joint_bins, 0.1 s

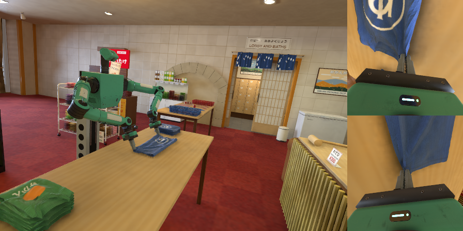R joints 66 49 -101 117 -145 67 -7, 525 -210 29, 42 0 -91, 91 -1 42, 2. L joints 84 46 -123 117 37 -57 4, 528 225 29, 42 0 -91, -91 1 -42, 3. Torso joints 698. Base. Camera 1246 -1415 593, -33 92 -20, 93 35 10

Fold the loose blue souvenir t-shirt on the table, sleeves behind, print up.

128 128 128 128 128 128 128 29 128 128 128 128 128 128 128 43 128 128 128 128
